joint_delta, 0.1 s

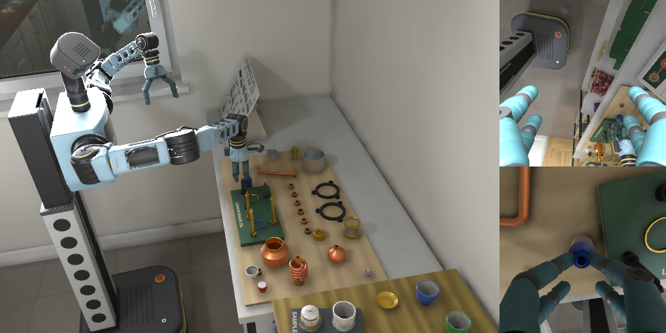R joints 97 13 -112 69 -76 74 -23, 544 -52 62, 0 0 -100, -25 -97 0, 13, tips 19 -16 132, 19 13 132, -19 23 131, -19 -23 131. L joints 148 100 -116 131 -61 104 52, 307 300 258, 5 -34 -94, 99 16 0, 99, tips 19 58 131, 19 -57 131, -19 -57 131, -19 57 131. Torso joints 649. Base. Camera 329 -1493 1110, 14 81 -57, 97 -22 -8

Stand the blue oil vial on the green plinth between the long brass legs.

R503500502498502504498487t500505498i500494497m500499500r500500500 L500500500500500500500501t500500500i500500500m500500500r500500500
